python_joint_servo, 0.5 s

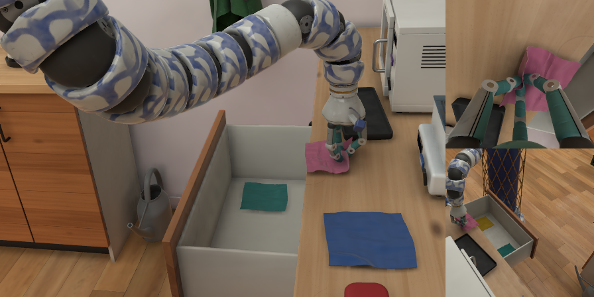R joints 26 10 -27 16 -47 -34 -129, 771 -126 917, 2 -3 -100, -57 82 -3, 3, tips 0 -5 145, 10 7 147, -9 6 147. Torso joints 783. Camera -9 -840 1557, 47 73 -50, 81 -58 -8
arm.servo_j([0.447, 0.181, -0.466, 0.280, -0.816, -0.598, -2.259])
arm.gripper.move(0.003)
arm.move_thumb(0.000, -0.005, 0.145)
arm.move_index(0.010, 0.007, 0.147)
arm.move_middle(-0.009, 0.006, 0.147)
torso.move(0.783)

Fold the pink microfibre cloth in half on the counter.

arm.servo_j([0.428, 0.175, -0.468, 0.287, -0.832, -0.601, -2.229])
arm.gripper.move(0.000)
arm.move_thumb(0.000, -0.002, 0.144)
arm.move_index(0.008, 0.005, 0.146)
arm.move_middle(-0.009, 0.005, 0.146)
